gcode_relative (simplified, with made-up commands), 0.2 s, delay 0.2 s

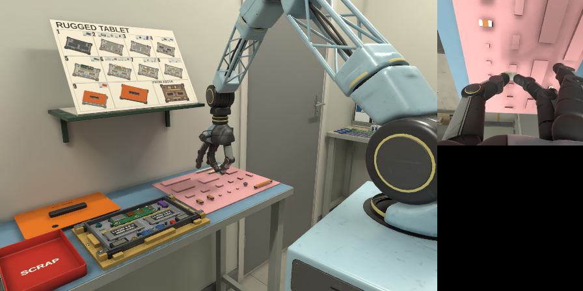R 726 -229 86, 1 -1 -100, 100 -6 1, 7, tips 0 -13 176, 30 94 176, 0 17 178, -30 99 175. Base. Camera -9 570 461, 66 -71 -25, -73 -68 0

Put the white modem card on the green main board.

G91 G1 X4.1 Y44.7 Z0.2 A-0.4 B-0.4 C-0.5 S0.0
